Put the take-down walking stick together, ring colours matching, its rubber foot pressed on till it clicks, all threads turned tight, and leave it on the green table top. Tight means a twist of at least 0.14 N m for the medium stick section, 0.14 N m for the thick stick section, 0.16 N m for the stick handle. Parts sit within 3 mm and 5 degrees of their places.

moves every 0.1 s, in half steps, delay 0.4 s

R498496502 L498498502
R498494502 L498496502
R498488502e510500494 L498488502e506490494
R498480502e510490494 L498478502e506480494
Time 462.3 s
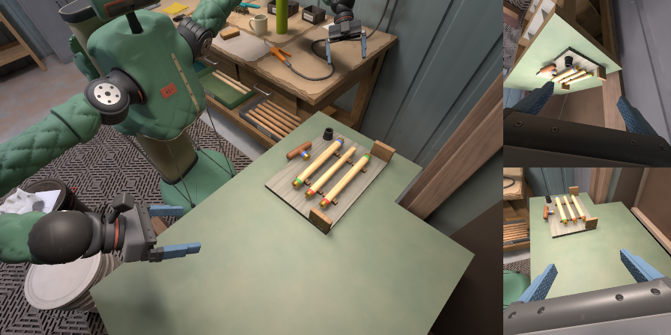C553 R450626308575559529551475418110e287620314 L572636472502563422597481487110e508581623

R498470502e508480494 L498470504e506470494
R498464504e510474494 L498464504e506464492
R498454502e512472494 L500456502e506458492
R498448502e514474492 L500448502e506456492
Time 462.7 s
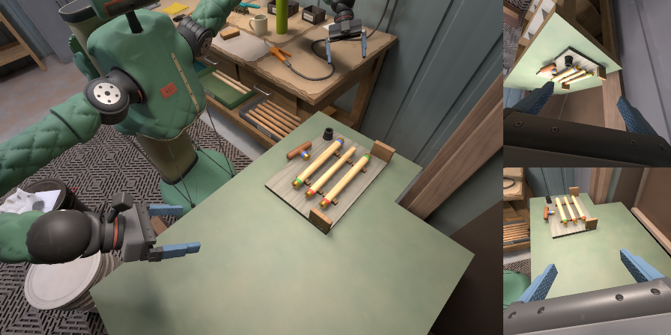C553 R450625308575559529551475418110e287620314 L572635472502563422597481487110e508581623

R500448502e512472492 L498450502e506456494
R500452502e512466494 L498452502e506454494
R498456502e510466494 L498456502e506454492
R498454502e510468494 L498454502e506456492
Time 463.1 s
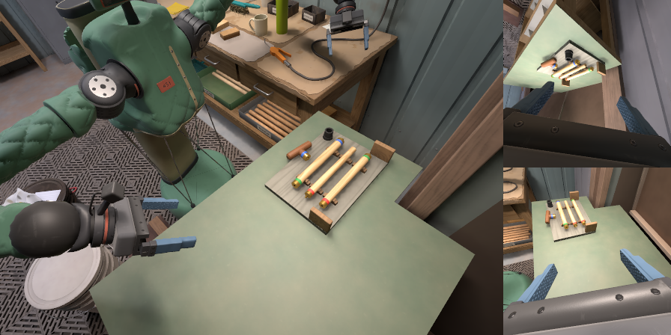C553 R450617308575559529551475418110e287613314 L572627472502563422597481487110e508574623

R498456502e510470494 L498458504e506460494
R498460502e510472494 L498460504e508460494
R498456504e510468494 L500458502e508454492
R498452504e510466494 L500454502e508454492
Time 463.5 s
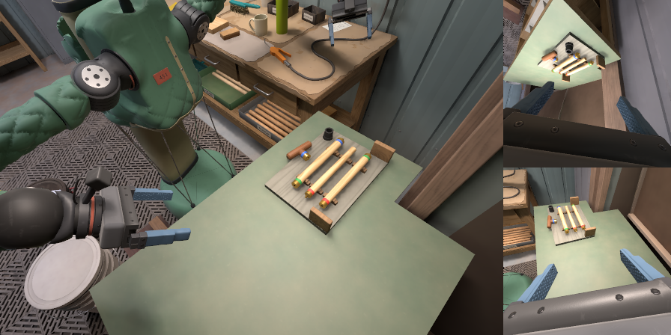C553 R450607308575559529551475418110e287604313 L572617472502563422597481487110e508564623

R498450502e510464494 L498450502e506452492
R498454502e510468494 L498456504e506456492
R498460502e510470494 L498462504e508458492
R498456502e510468494 L498458502e508456492
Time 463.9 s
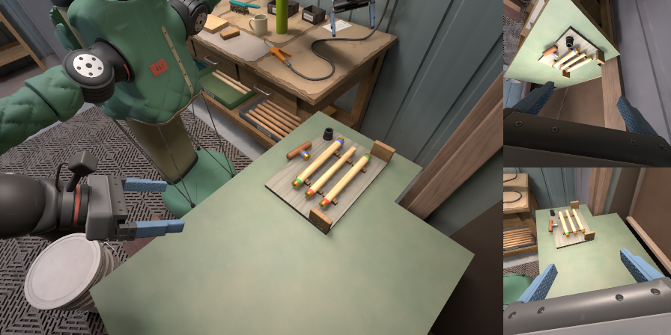C553 R450598308575559529551475418110e287596313 L572609472502563422597481487110e508556624

R498456504e510466494 L498456502e508456492
R498454502e510466494 L498452502e506454492
R498456502e512470492 L498456504e506456492
R498458502e512472492 L498458504e508458492
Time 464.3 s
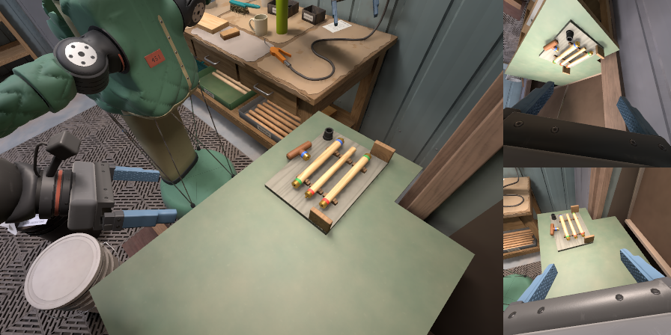C553 R450589308575559529551475418110e287587314 L572600472502563422597481487110e507547624

R498452504e512470492 L498454502e508454492
R498452504e512464494 L498452502e508452492
R498454502e510464494 L498456504e508454492
R498452502e512464492 L498452504e508452492
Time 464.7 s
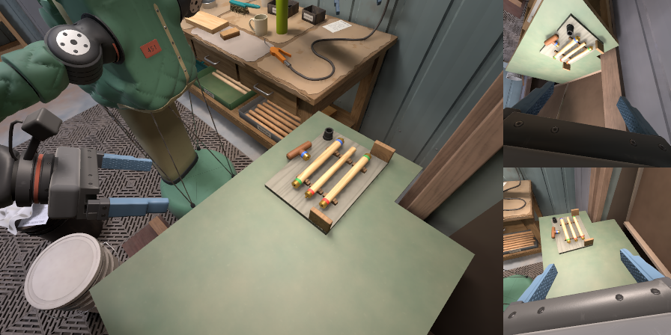C553 R450581308575559529551475418110e287577314 L571591472502563422597481487110e507538624

R498448502e512464492 L500448502e508448490
R498450504e512464492 L498450502e508450490
R498452502e512464492 L498454502e508452492
R498454502e510462494 L498454504e508452492
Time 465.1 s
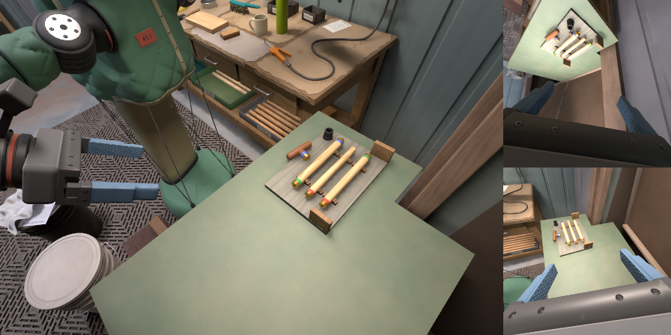C553 R450571308575559529551475418110e287568314 L571582472502563422597481487110e507529624

R498458502e510462494 L498460504e508454492
R498466504e508466494 L498466504e510458490
R498476504e510480494 L498476504e510470490
R498484502e512496492 L498486502e508484492
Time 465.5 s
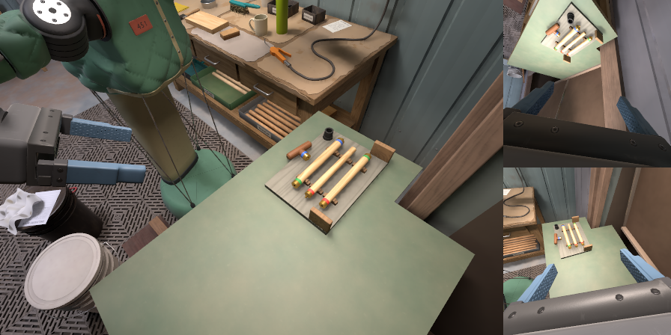C553 R450562308575559529551475418110e287559314 L572572472502563422597481487110e508519624

L498494502e508496490
Le506496492
hold
hold
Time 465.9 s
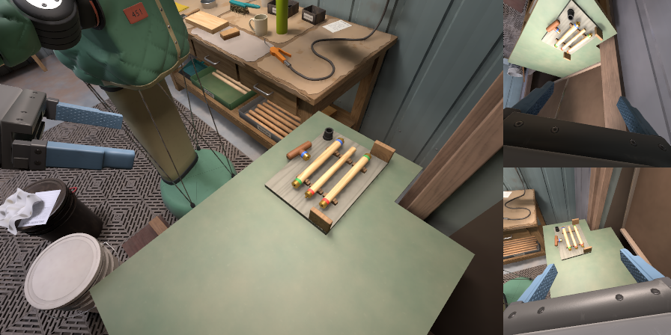C553 R450556308575559529551475418110e286550314 L571566472502563422597481487110e508511624

R498496504
hold
L500498504
L500498506498498500500
L502496508
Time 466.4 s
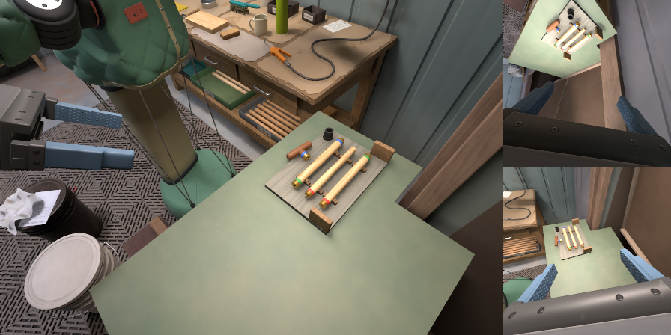C553 R450556308575559529551475418110e286549314 L571566472502563422597481487110e508511624

L502496512496498500500
L502496514496496502500e502502498
L504498516494496502500
L506496516494494502500e500504502
L506496518492494502500e498504504
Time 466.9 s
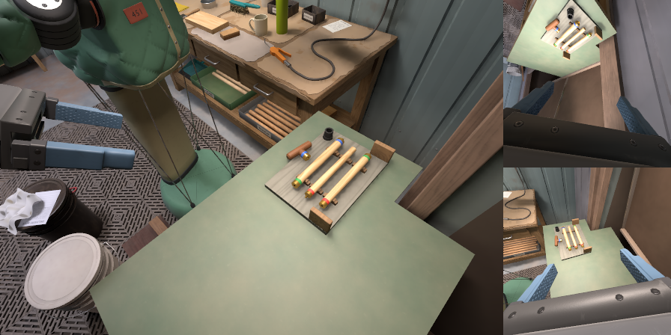C553 R450556308575559529551475418110e287550314 L572566473503562422597481488110e507512624

L506496520492494502500e496506506
L508498522492492502500e496514510
L509498524490492504500e494516512
L509498524488492504500e494518512
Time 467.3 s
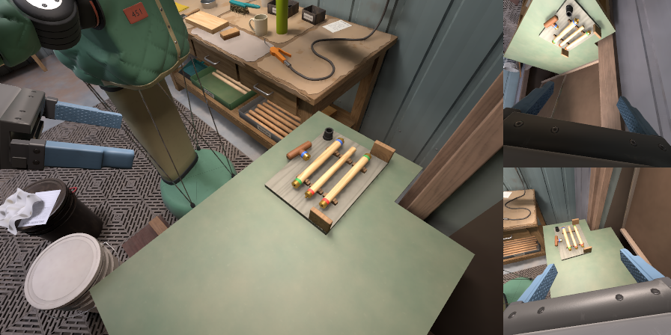C553 R450556308575559529551475418110e287549314 L573566475504560420598482491110e506514627

L511500526488490504500e494524514
L513500526488488504500e494524514
L511502526488488506500e492524516
L511504528486488506500e492528516
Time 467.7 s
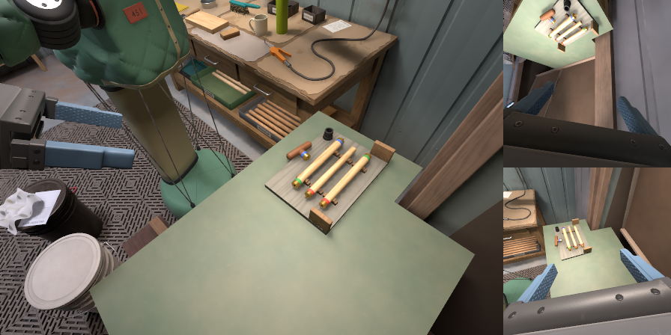C553 R450556308575559529551475418110e287549314 L575566479507555417599483497110e503517631

L511506528484488506500e492534516
L513506526484488506500e494536516
L513508524484488506500e494538516
L511510524484488508500e494542516
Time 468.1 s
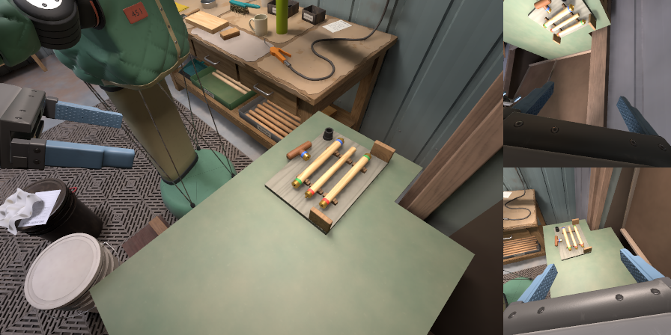C553 R450556308575559529551475418110e287549314 L578567484512548413599487506110e500522635

L510514522482486508500e494544514
L510512520482486508500e496546512
L508516518482486508500e498552510
L506518514482488510500e498558512
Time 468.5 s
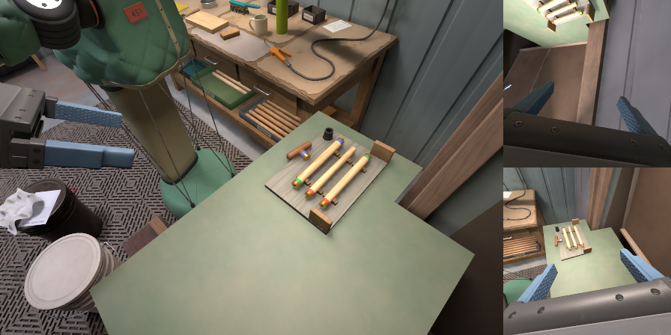C553 R450555308575559529551475418110e287549314 L581568488517538409598493516110e497530640

L506524512482486512500e502562506
L506524508482486512500e500562508
L506526504482488512500e506566500
L504528498482488512500
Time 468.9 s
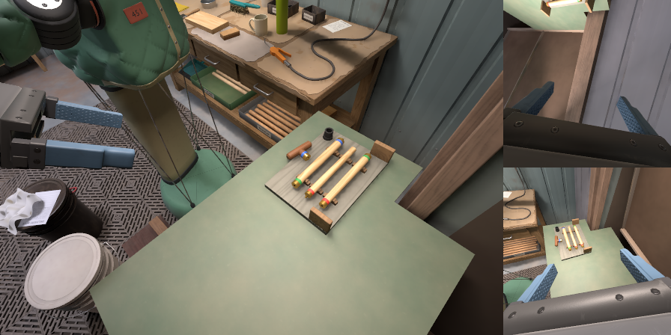C553 R450555308575559529551475418110e287550314 L584572492524528407597502526110e495540644

L502536494482488512500
L500530488482488512500e510570494
L500536484484488514500e514568488
L498536478486490514500e518568482
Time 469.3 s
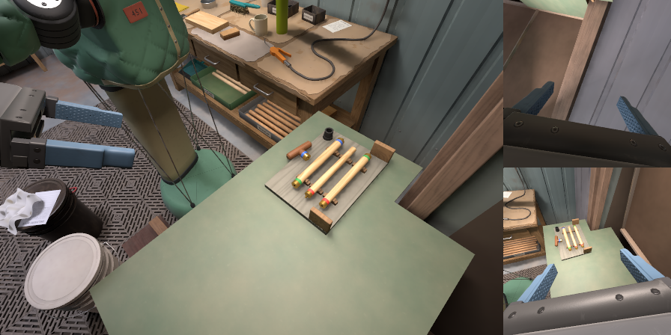C553 R450555308575559529551475418110e287550314 L586577492531518407593515534110e495552645

L495544472486490514500e520570480
L493540464488490514500
L491542454490492516500
L489540450492494516500
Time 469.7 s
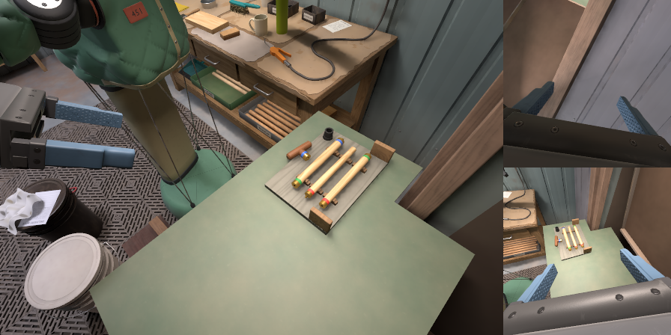C553 R450555308575559529551475418110e287549314 L588585489538510408588528539110e497565644

L485542442492494516500
L481540438494496516500
L477540432496498516500
L472538429498498514500
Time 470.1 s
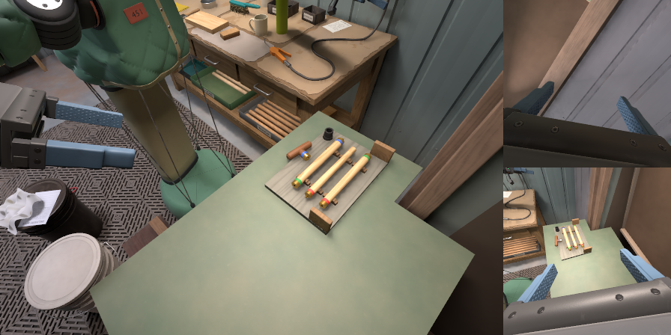C553 R450556308575559529551475418110e287550314 L587594480543507410581541542110e501579639

L468540423500498514500
L462538421500500516500
L458534419502502516500e545534437
L454534417506504514500
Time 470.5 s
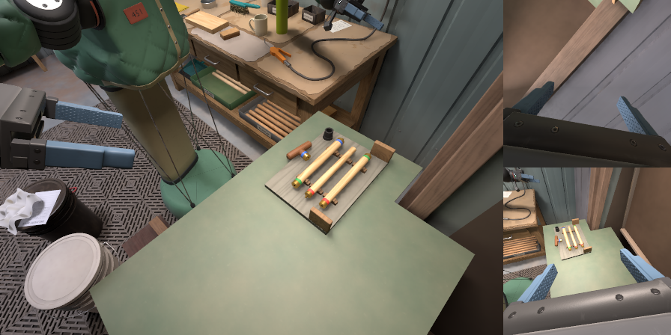C553 R450556308575559529551475418110e287550314 L584603467544509411574552542110e508588631

L450532417508506512500
L446532419508506512500
L442532421510506512500
L442530425512508510500e548498427
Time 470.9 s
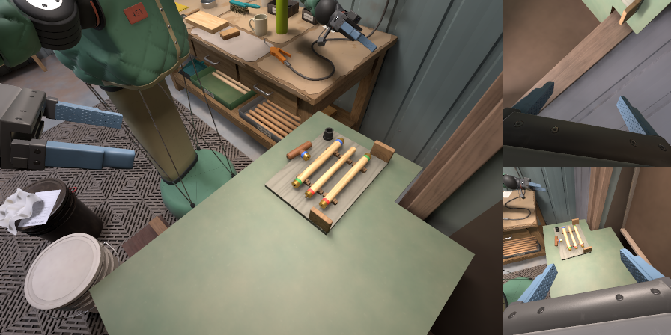C553 R450556308575559529551475418110e287550314 L577611450543514411568560542110e517596620

L438530427514508508500e550488425
L439530435516508506500e546488427
L437530439516510506500e544484425
L439528445518510504500e542480427
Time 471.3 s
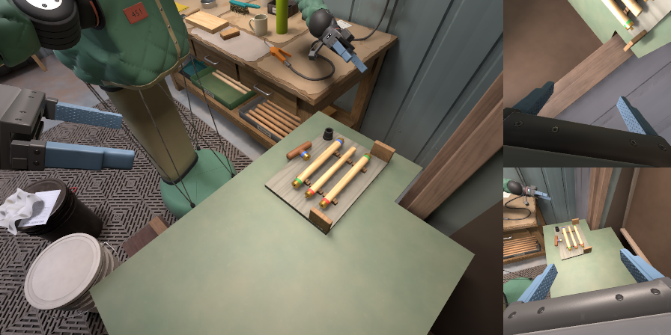C553 R450556308575559529551475418110e287549314 L566619432538523410564563544110e526600606

L437528449520510504500e542474425
L439530455520510502500e538474427
L441528461520510500500e536468427
L443528469522508500500e534464429
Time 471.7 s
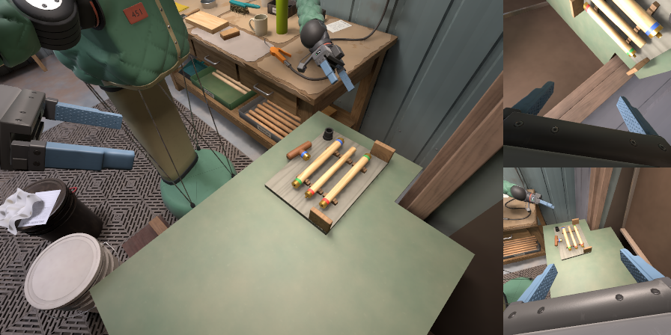C553 R450556308575559529551475418110e287549314 L554626417531534411564561546110e534598592

L447528475522508498500e533460431
L450528479522510498500e529462431
L454528485522510496500e527458435
L458526491522508496500e523460435
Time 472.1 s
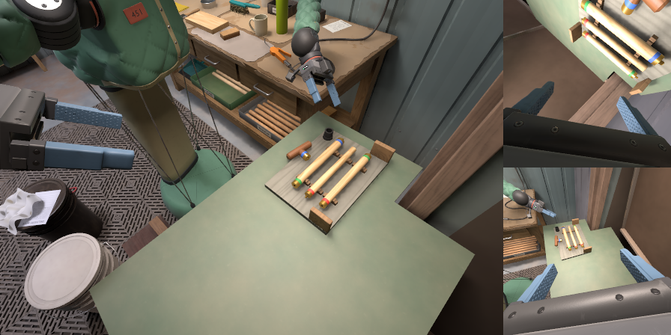C553 R450556308575559529551475418110e286549314 L541632407525547415567555550110e542593578

L462524495522508496500e521458440
L466524501522508494500e519456442
L472524505522506494500e517456444
L476522507520506494500e513460446
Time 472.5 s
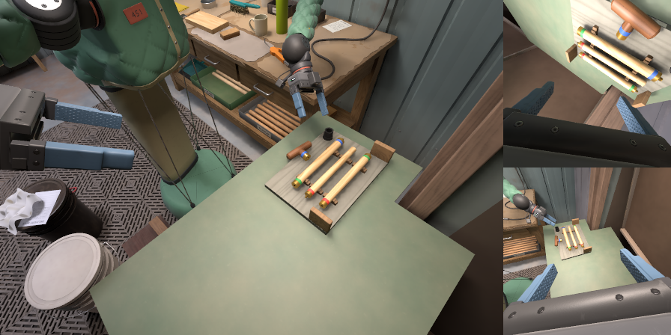C553 R450556308575559529551475418110e286549314 L531639402521559422572545553110e548585566

L480520508520506494500e511458446
L482518512518506492500e509458450
L486516514518504492500e509458456
L488514516518504494500e507460458
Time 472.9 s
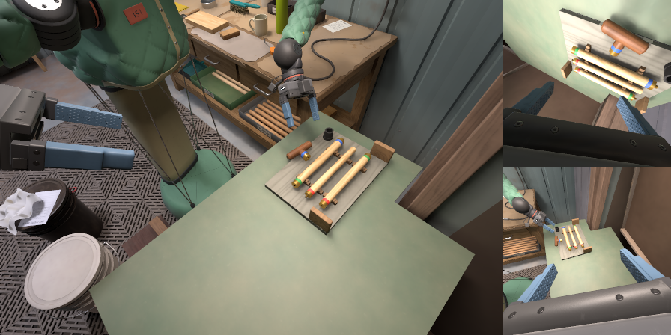C553 R450556308575559529551475418110e286550314 L524645401520570431576533556110e551576556

L492512516516504494500e505464462
Re512510492 L494510514516502494500e503468462
L494508516514502494500e503470466
L496508516514502494500e501470464
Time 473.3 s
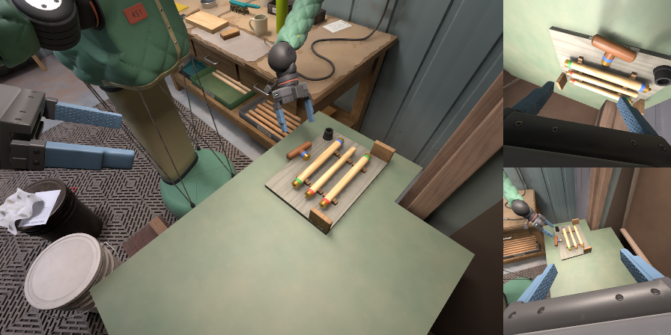C553 R450556308575559529551475418110e286549314 L520649403522577440580521556110e553568547

L498508516512502494500e501478470
L498504514510502494500e501478474
L500504514508502496500e499482476
L500502512508502496500e499484476
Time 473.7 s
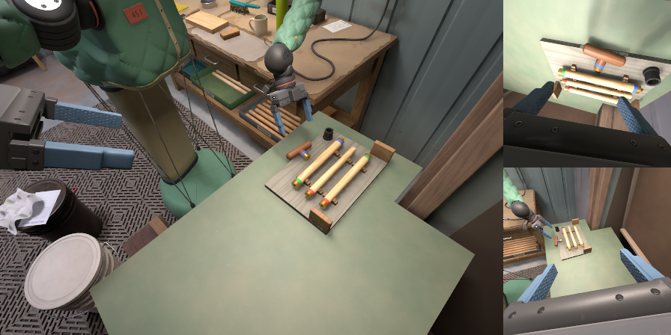C553 R450555308575559529551475418110e286549314 L519652405524582448582511556110e554560541

R498496504 L500500510e500488482
L498500508504500498500
hold
L500500506
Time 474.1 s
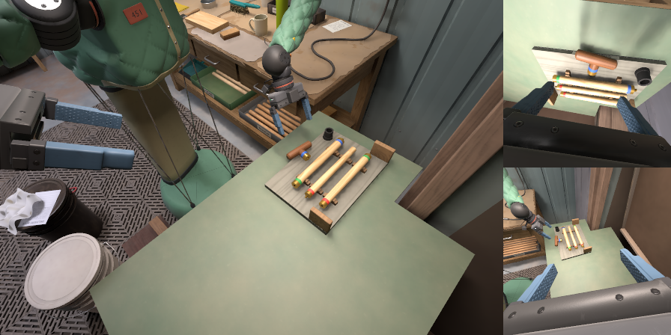C553 R450556308575559529551475418110e286549314 L519654408527585454583504556110e554556538

L500498504
hold
hold
hold
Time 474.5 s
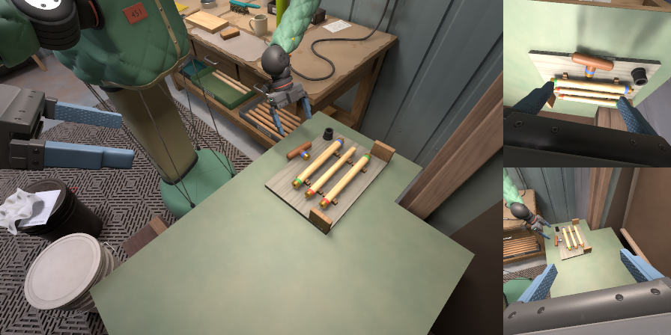C553 R450556308575559529551475418110e286549314 L519654409528586457583500555110e554553536

hold
L500496504
L498496506
L498496506
hold
L500496502
hold
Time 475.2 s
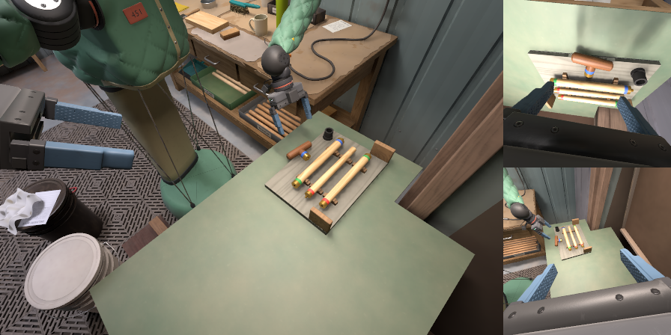C553 R450556308575559529551475418110e286549314 L519654409528586457583500555110e554553536

L500502500500500500460
L502520496502500500460
L508538492502500500460
L512552486500500500463
L514558482
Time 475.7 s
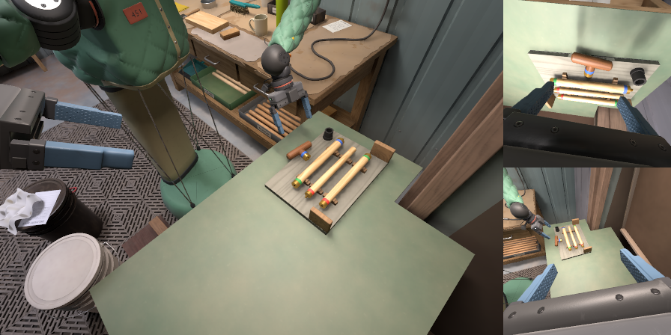C553 R450556308575559529551475418110e286549314 L519654410528586457583500555110e554553536

L514554480
L512546482500500498500
L510534486
L506524490
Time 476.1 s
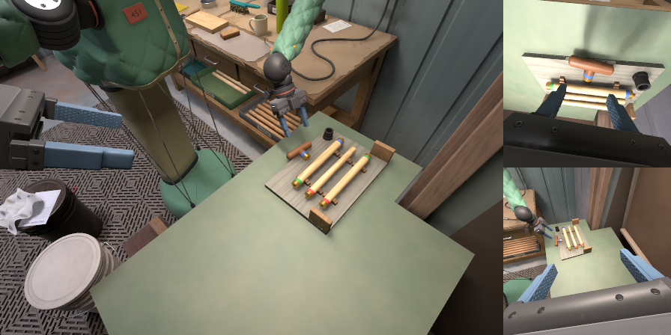C553 R450556308575559529551475418110e286549314 L520661407528586458583500555060e554558533

hold
hold
hold
hold
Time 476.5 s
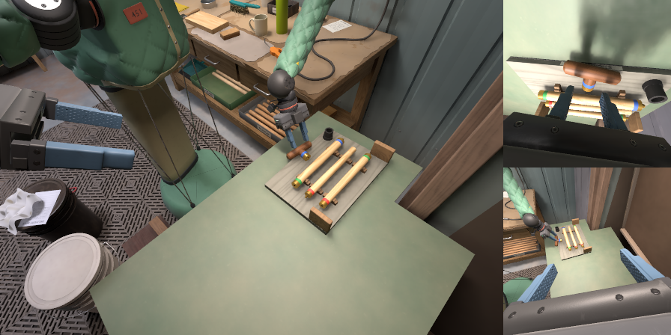C553 R450556308575559529551475418110e286549314 L523672403529586458583499555046e554565528

L502496506
L506494508
L508502504498498502500
L510516498
L512528490
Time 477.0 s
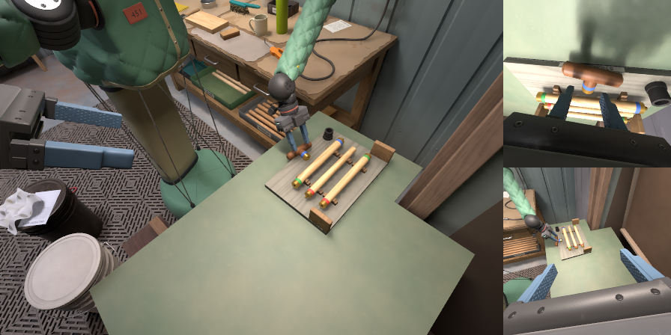C553 R450556308575559529551475418110e286549314 L524673402529586458583499555046e554566527

R502498506500500500460 L512534486
R512512516498500500460 L512534484
R525526529498498502460 L510530486
R537540543498498504460 L506522492
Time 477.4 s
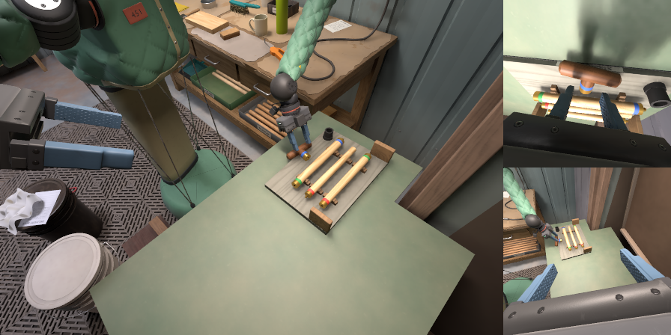C553 R450556308575559529551475418110e286549314 L525675402528586457583500556046e554567528

R549552553498498504469 L504514496500500500460
R555558559496498504500 L504504498500500498460
R557562563496498504500 L500496500500500498460
R559564565496498504500 L498482502
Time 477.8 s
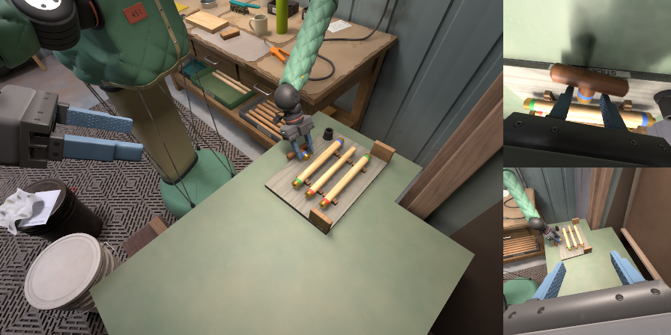C553 R453559310575559529552475418070e289551313 L528682399528586457583500556046e553572524

R559564565496498504500 L498468504
R559564565496498504500 L500454506498504498469
R559564565496498504500 L504446508498508496500
R557562563496498504500 L506444512498514490500e502458506
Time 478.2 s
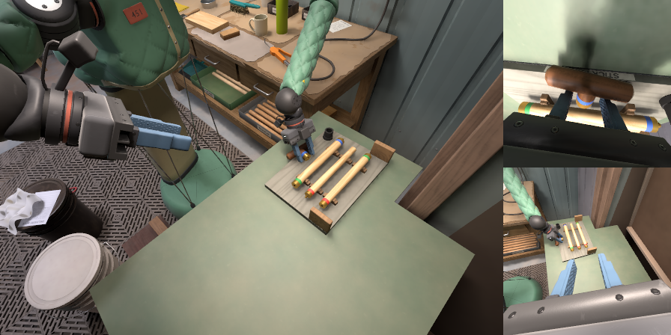C553 R464571322572562529554475420039e300563306 L529684398529586458583500556046e553573523

R557562561496498504500 L508444514498520484500
R559564563496498506500 L510448520496526480500
R557560561496498506500 L514450522496528478500
R559562563496498504500 L514450522495528474500
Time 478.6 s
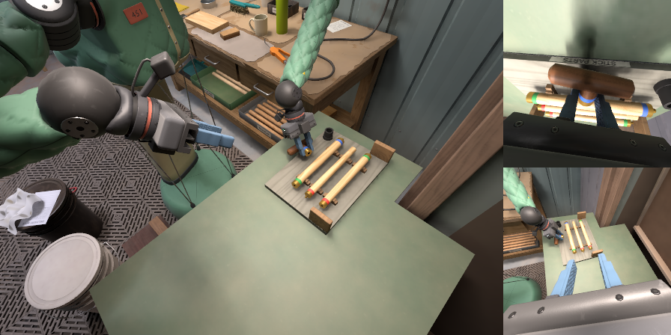C553 R477586334570565529556475421039e316577302 L529676398529585456584499554028e554567526

R557562563496498504500e590558504 L514452522495528474500
R557564563498498504500 L512452522495528472500
R557564561496498504500 L515450524497526472500
R557564561496498504500 L514450522497526472500
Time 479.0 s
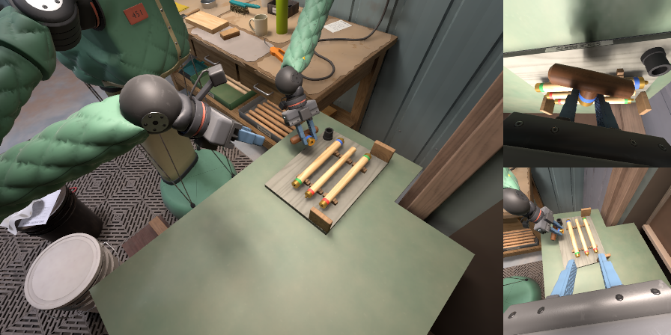C553 R490599347567569528558475423039e334591300 L532665402532580449592488538028e554558532

R559562563496498504500 L514450522497526470500
R557562561496498504500 L513452524497524470500
R557562561496498506500 L513450524497522470500e495492542
R557564563496496506500 L515450524497522468500e493510550
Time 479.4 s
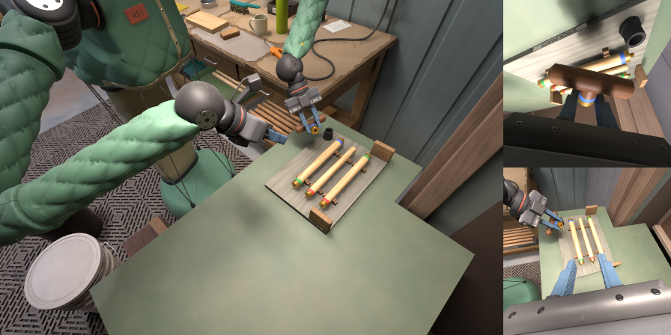C553 R502613359564571528560475424039e351602301 L535656406536571440593470521028e554552540

R559564563 L515452524497522468500e493508550
R559564561496498504500 L515452524497522468500
R559562561496498504500 L514448522499520466500
R557564561496498504500 L512450522499518466500
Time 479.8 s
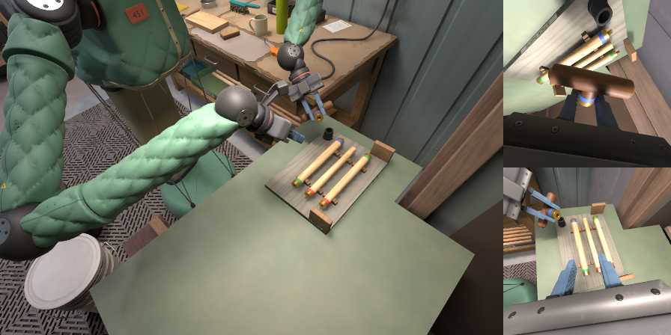C553 R515627372561574527563476426039e369613306 L538646410539562432587451505028e553546550

R557564561496498504500 L510448522499518464500
R555562557496498504500 L512450522499518464500
R555560557498498504500 L512450522499516464500
R549558547498500502500 L512452522499514466500
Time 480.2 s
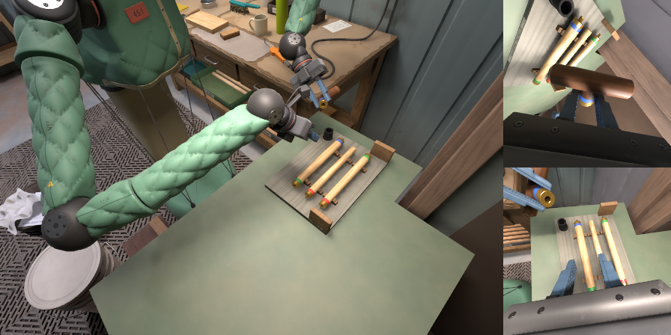C553 R528641384558577527565476428039e385622314 L541636415541552425573431493028e551545561

R545554539498500502500 L510454518499512468500
R539552531 L508460516499510472500
R532544521 L504468512500508478500
R522536514 L500482506500504488500
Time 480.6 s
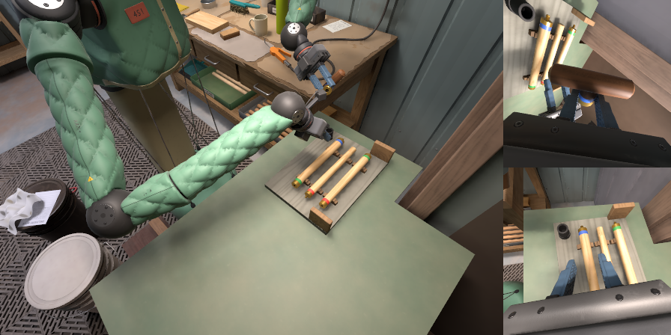C553 R540656397554580527567477430039e400630323 L544626419543540419551415485028e548541570

R516524508 L496492500500502496500
R508512504
hold
L498496500
